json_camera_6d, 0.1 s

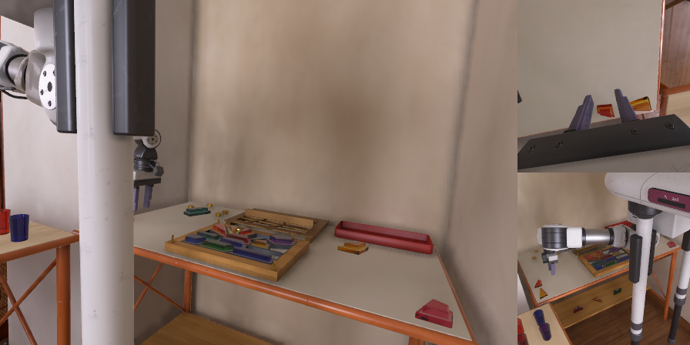R -390 107 952, -16 98 15, -44 6 -89, 40. Base. Camera 297, 6 -99 -10
{"arm": {"position": [-0.390, 0.107, 0.952], "rotation": [0.882, 0.207, -0.424, -0.444, 0.061, -0.894], "gripper": 0.040}, "base": [0.000, 0.000, 0.000]}

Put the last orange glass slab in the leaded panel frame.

{"arm": {"position": [-0.431, 0.104, 0.984], "rotation": [0.880, 0.216, -0.423, -0.445, 0.063, -0.894], "gripper": 0.040}, "base": [0.000, 0.000, 0.000]}
